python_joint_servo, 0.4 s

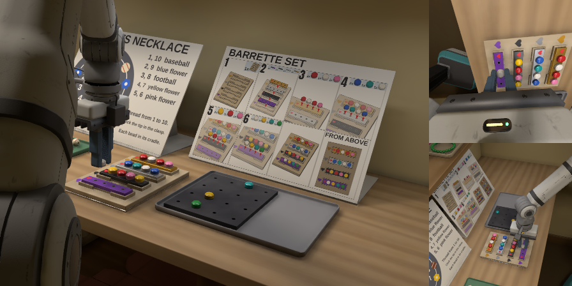R joints -58 39 91 0 51 123, 370 501 74, -1 0 -100, 91 42 -1, 17. Torso joints 443. Camera -9 -343 419, 58 75 -31, 80 -59 8
arm.servo_j([-1.014, 0.675, 1.580, 0.007, 0.891, 2.147])
arm.gripper.move(0.017)
torso.move(0.443)

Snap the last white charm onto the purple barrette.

arm.servo_j([-1.033, 0.698, 1.578, 0.007, 0.870, 2.165])
arm.gripper.move(0.000)
